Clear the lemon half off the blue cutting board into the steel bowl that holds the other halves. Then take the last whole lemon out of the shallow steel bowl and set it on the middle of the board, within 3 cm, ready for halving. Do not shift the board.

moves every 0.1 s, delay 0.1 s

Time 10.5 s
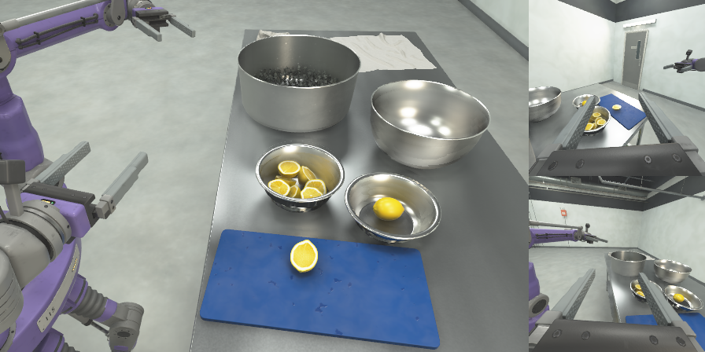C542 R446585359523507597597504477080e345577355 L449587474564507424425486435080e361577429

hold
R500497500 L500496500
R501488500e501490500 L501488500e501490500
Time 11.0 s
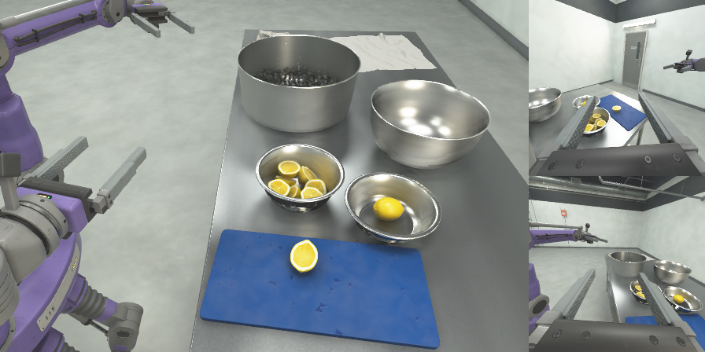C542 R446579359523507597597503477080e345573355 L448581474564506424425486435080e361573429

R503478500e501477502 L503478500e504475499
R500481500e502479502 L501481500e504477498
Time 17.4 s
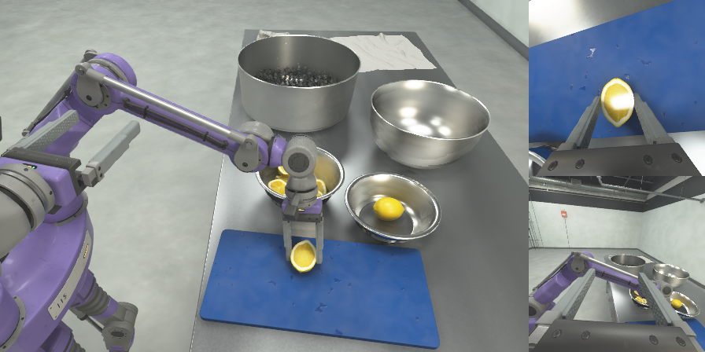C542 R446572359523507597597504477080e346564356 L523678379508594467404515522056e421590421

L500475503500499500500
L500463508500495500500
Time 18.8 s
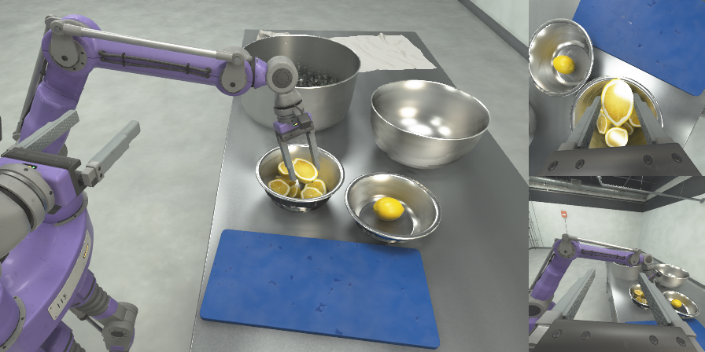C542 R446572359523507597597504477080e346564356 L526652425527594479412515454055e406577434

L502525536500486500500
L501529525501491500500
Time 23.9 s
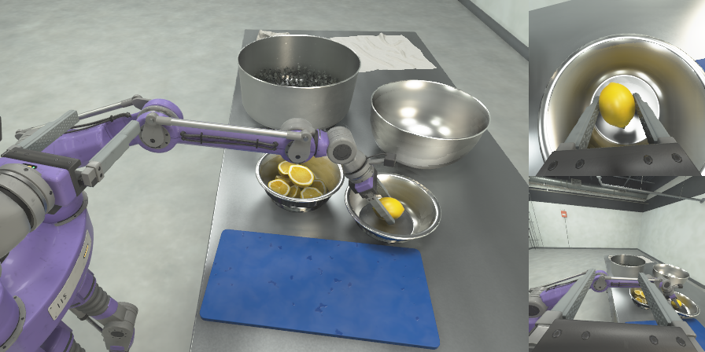C542 R446572359523507597597504477080e346564356 L583680417562577486477502403058e441621430

hold
L500500500500500500504
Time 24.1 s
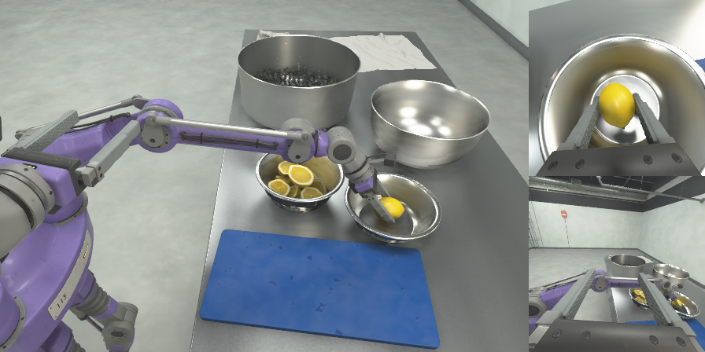C542 R446572359523507597597504477080e346564356 L583680418562577486477502403057e441621430

hold
hold
L496489500
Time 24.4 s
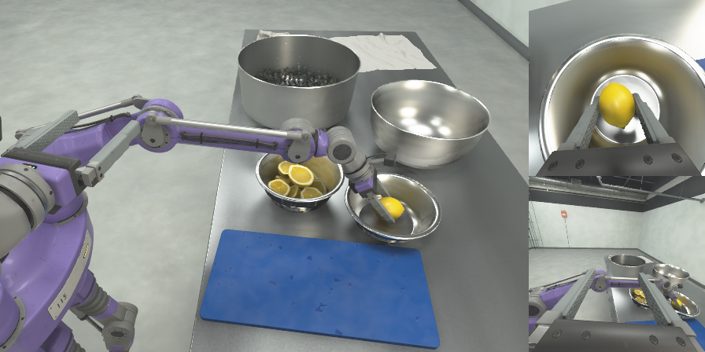C542 R446572359523507597597504477080e346564356 L583680417562577486477502403057e441621430

L491476499
L484464494500502500500
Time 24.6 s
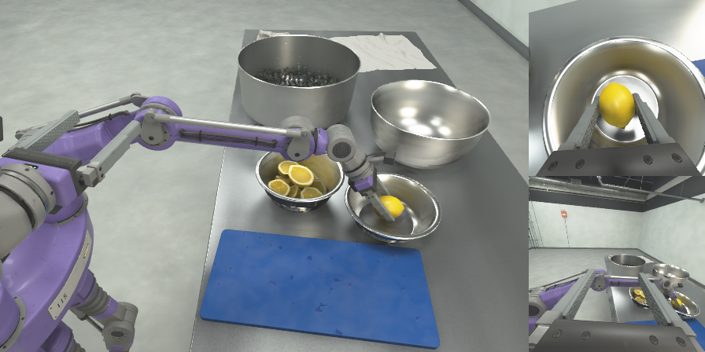C542 R446572359523507597597504477080e346564356 L582675417562577486477501403057e439617430

L478459488500504501500
L472462479501506501500
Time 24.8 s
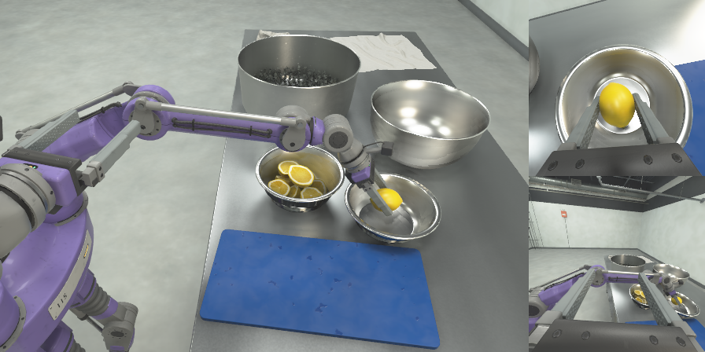C542 R446572359523507597597504477080e346564356 L579669416562577485475502403057e437612430

L467469472501507501500
L464477466501508501500
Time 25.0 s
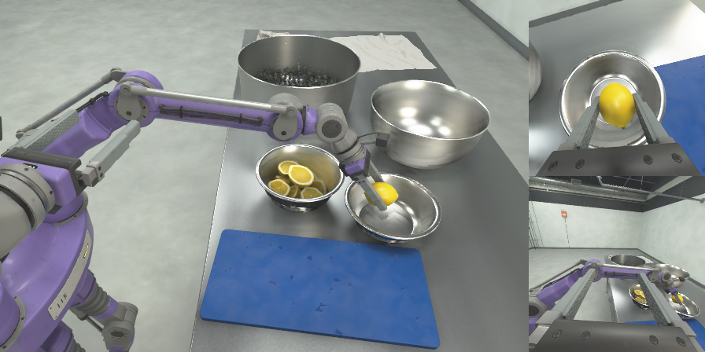C542 R446572359523507597597504477080e346564356 L572661411560578483470502404057e433604429

L463483463500508502500
L463490460500509502500
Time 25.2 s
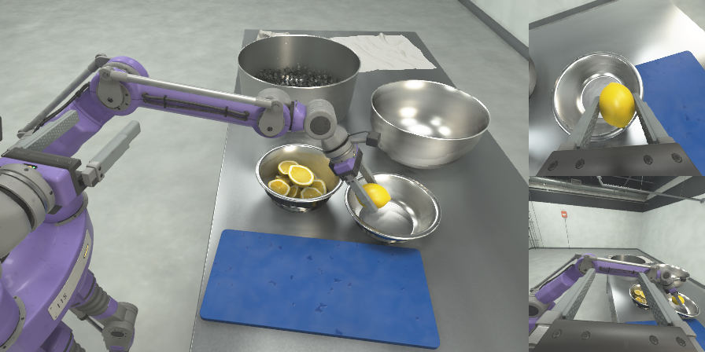C542 R446572359523507597597504477080e346564356 L564657404559578480465502406057e426595427

L463495459500509502500
L464501459501509502500
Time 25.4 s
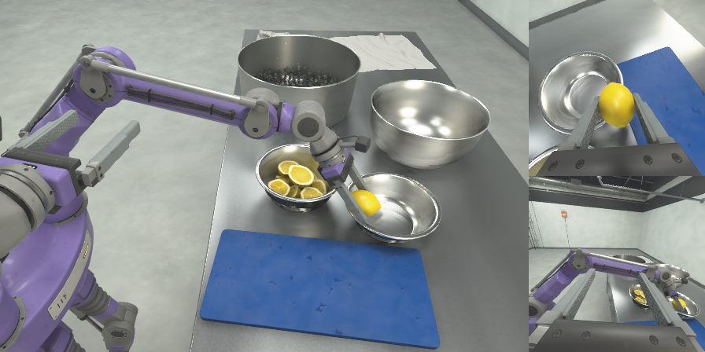C542 R446572359523507597597504477080e346564356 L554655393556579475458502409057e418587424

L464506458501509502500
L465512459500508502500
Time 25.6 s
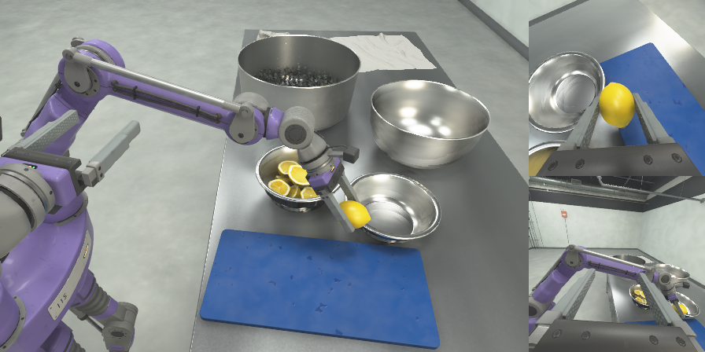C542 R446572359523507597597504477080e346564356 L549656387554580473453502412057e416585423

L467518462500508501500
L472526468500507501500
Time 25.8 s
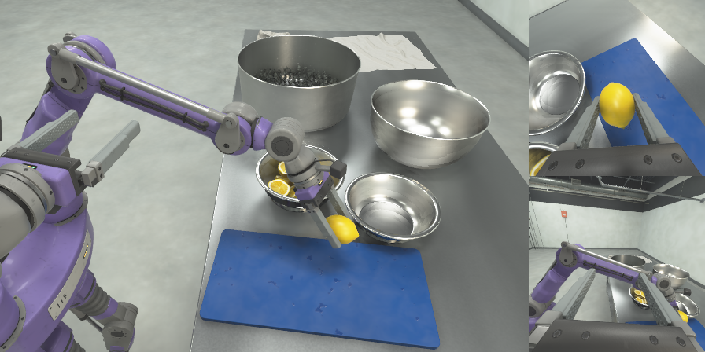C542 R446572359523507597597504477080e346564356 L541659378551581470448502415057e413582421

L478531474500506501500
L486532482500504501500
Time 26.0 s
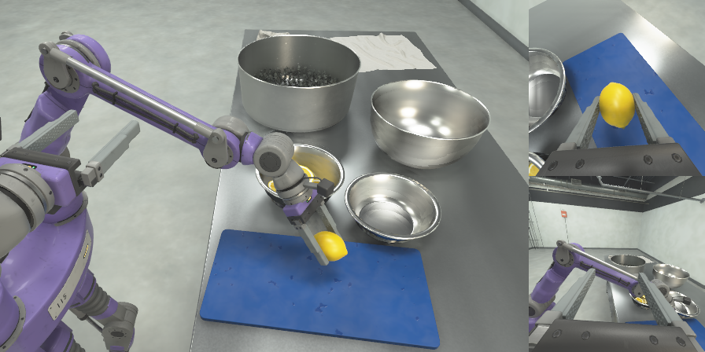C542 R446572359523507597597503477080e346564356 L535665371550581468444502417057e411581420

L492530491
L497525496
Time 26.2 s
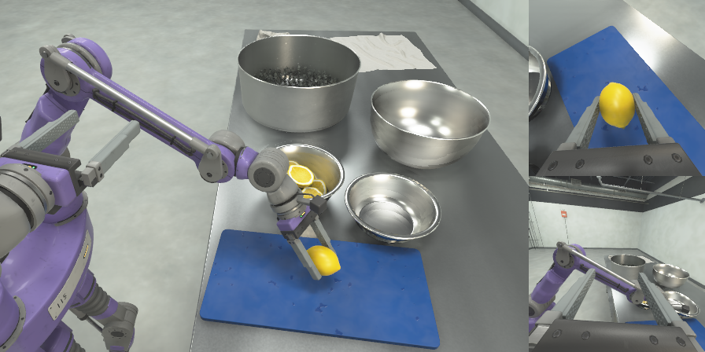C542 R446572358523507597597504477080e346564356 L533673368549581467442501419057e412583418

L499518499
L499509500
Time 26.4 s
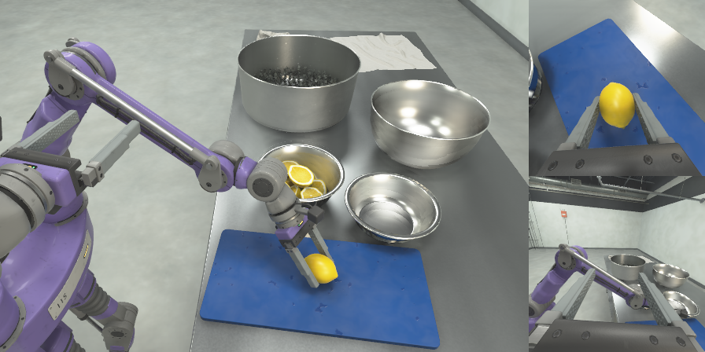C542 R446572359523507597597504477080e346564356 L532677368548581467442501419057e414584417

hold
hold
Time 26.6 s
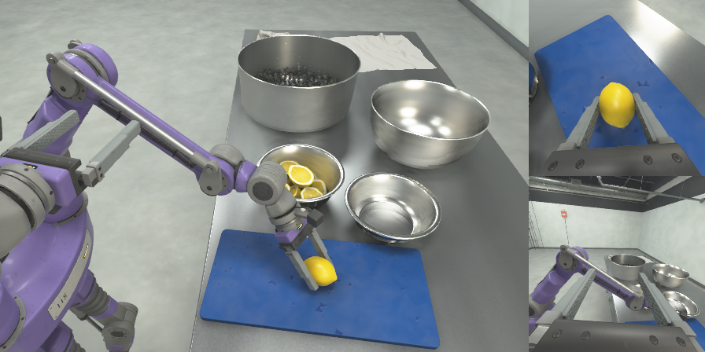C542 R446572359523507597597503477080e346564356 L532678368548581467442501419057e414584417

hold
L500500500500500500523
hold
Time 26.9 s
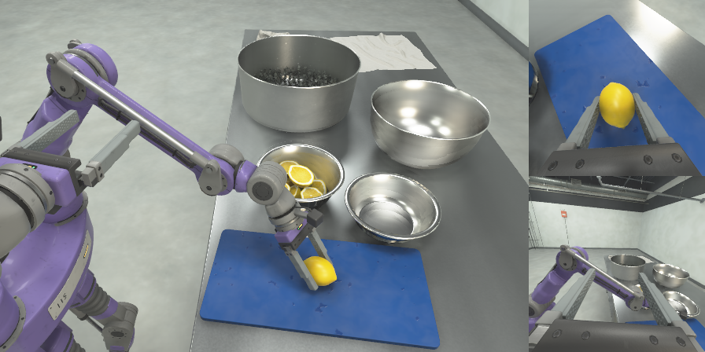C542 R446572359523507597597504477080e346564356 L532678368548581467442501419057e414584417

hold
hold
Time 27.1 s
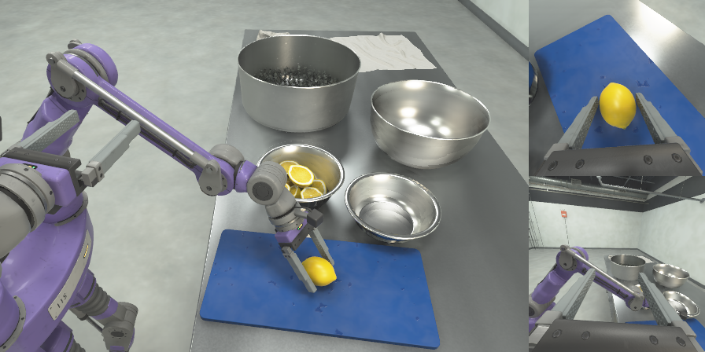C542 R446572359523507597597504477080e346564356 L532678368548581467442501419076e414584417

L500498501
L495489503
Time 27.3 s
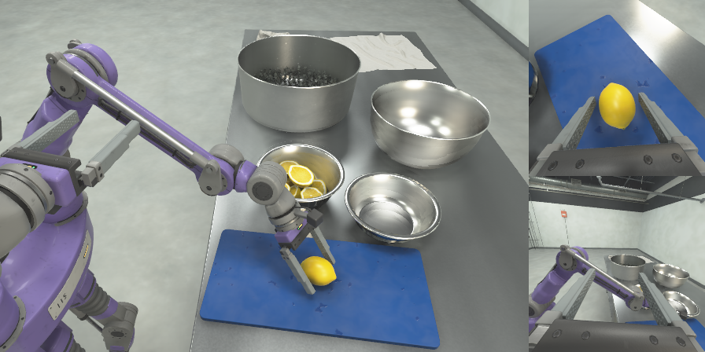C542 R446572359523507597597504477080e346564356 L532678368548581467442501419080e414584417

L489478507
L481468513
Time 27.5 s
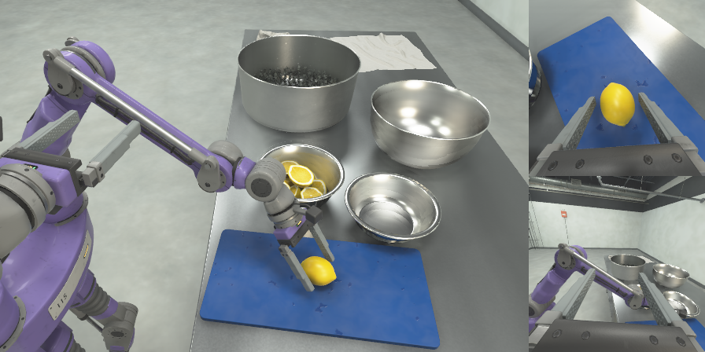C542 R446572358523507597597504477080e346564356 L530673369548581467442501419080e411581418

L476462517
L472462519
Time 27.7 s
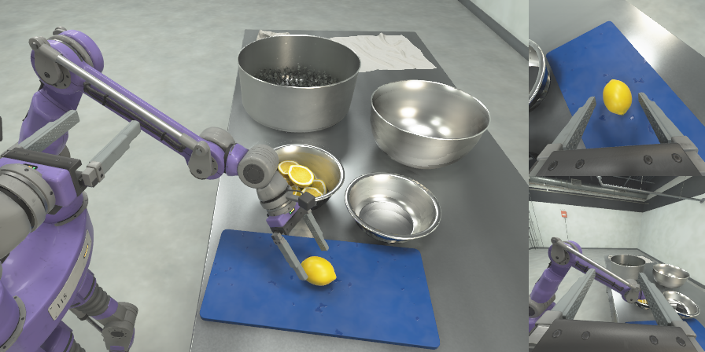C542 R446572359523507597597504477080e346564356 L525665373548581467442501419080e404576421

L472467519
L476475517
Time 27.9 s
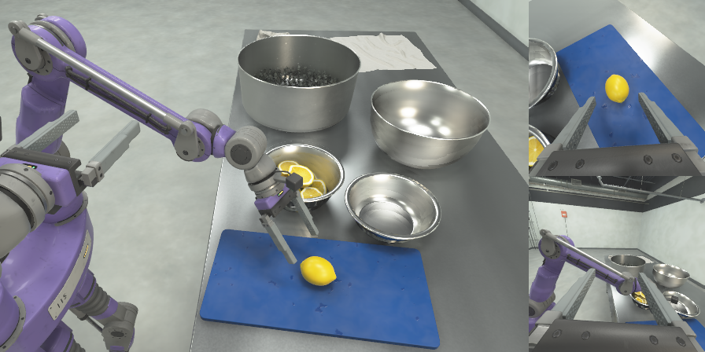C542 R446572359523507597597503477080e346564356 L519658377548581467442501419080e396571424

L481483513
L489492507
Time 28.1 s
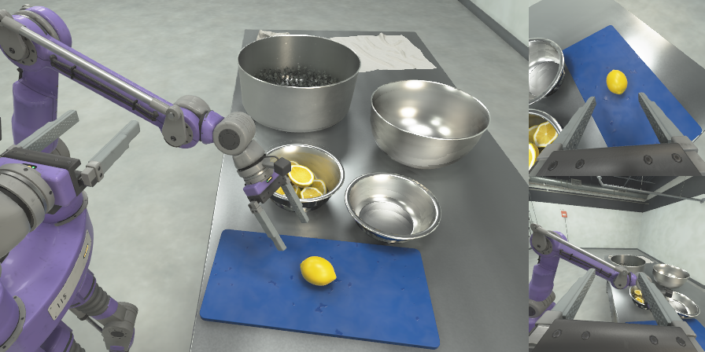C542 R446572359523507597597503477080e346564356 L515655379548581467442501419080e393570425

L497498502
hold
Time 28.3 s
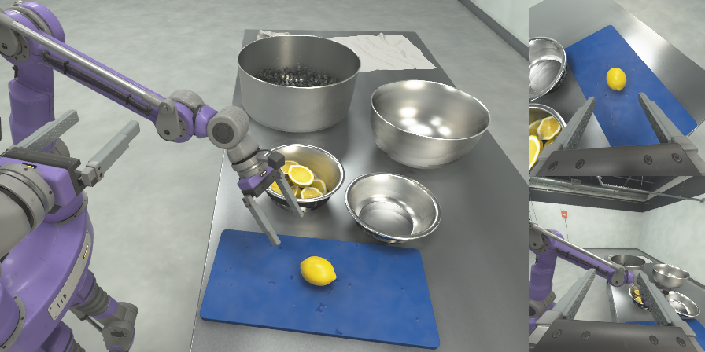C542 R446572359523507597597503477080e346564356 L513653380548581467442501419080e390568426

hold
L500500500
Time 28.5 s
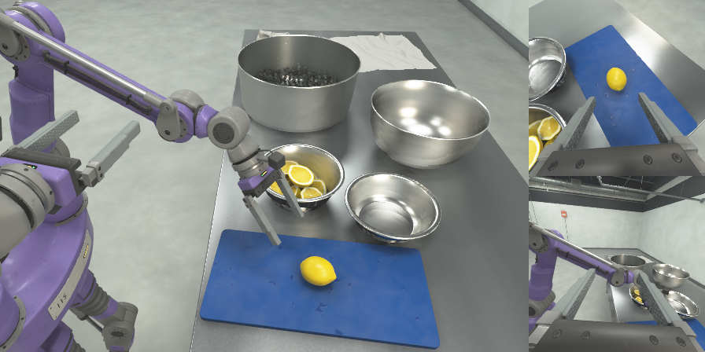C542 R446572359523507597597504477080e346564356 L514653380548581467442501419080e390568426

hold
hold
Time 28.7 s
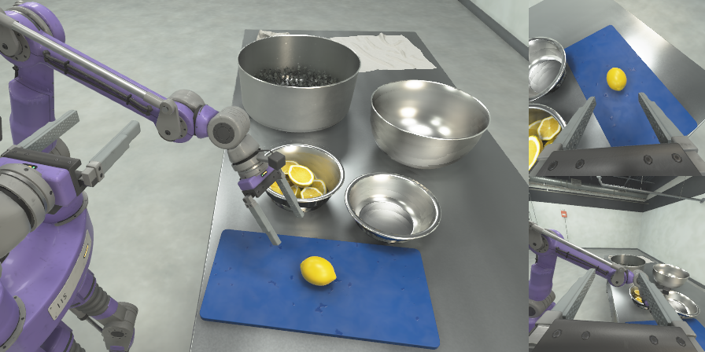C542 R446572359523507597597503477080e346564356 L514653380548581467442501419080e390568426

hold
hold
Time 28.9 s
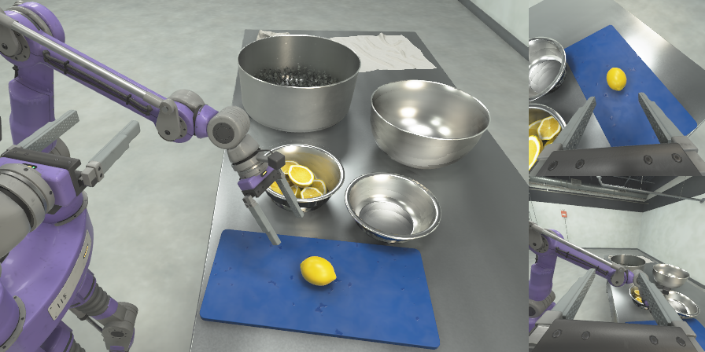C542 R446572359523507597597503477080e346564356 L514653380548581467442501419080e390568426

hold
hold
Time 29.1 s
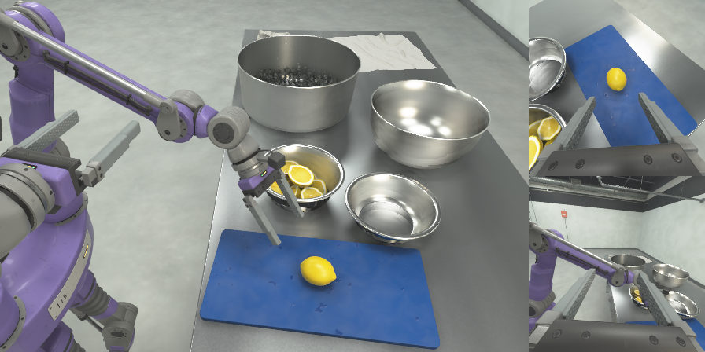C542 R446572359523507597597504477080e346564356 L514653380548581467442501419080e390568426

done
